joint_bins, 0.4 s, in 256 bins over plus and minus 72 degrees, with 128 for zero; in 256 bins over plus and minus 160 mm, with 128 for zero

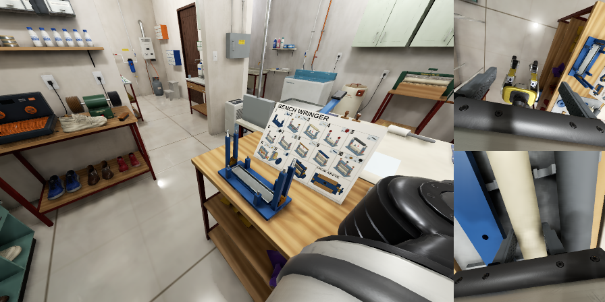R joints 93 143 -109 64 96 -74 -79, -143 -691 47, 0 0 -100, 0 -100 0, 43. L joints 149 -5 -124 40 -25 115 -138, 403 16 531, 0 0 -100, 0 -100 0, 110. Torso joints 459. Base. Head -40 34. Camera 108 -57 490, 63 -53 -56, -64 -77 0

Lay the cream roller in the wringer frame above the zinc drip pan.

120 130 137 133 131 122 129 83 128 128 128 129 128 128 128 255 128 128 128 128 128 128
